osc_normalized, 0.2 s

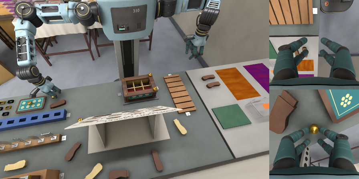R 308 -531 17, -8 5 -100, -57 -82 0, 23, tips 18 -19 131, 19 20 131, -19 17 131, -19 -19 131. L 310 340 180, 1 0 -100, -100 4 -1, 32, tips 19 24 131, 19 -25 132, -19 -23 131, -19 24 131. Base. Camera 840 -119 691, -56 11 -82, 20 98 -1

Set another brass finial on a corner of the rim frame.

[0.002, 0.000, 0.056, 0.000, 0.000, 0.000, 0.90, 0.000, 0.043, -0.018, 0.000, -0.065, -0.024, 0.000, -0.062, -0.026, 0.000, 0.064, -0.025, 0.000, 0.000, 0.000, 0.000, 0.000, 0.000, 0.42, 0.000, 0.000, 0.000, 0.000, 0.000, 0.000, 0.000, 0.000, 0.000, 0.000, 0.000, 0.000, 0.000, 0.000, 0.000]
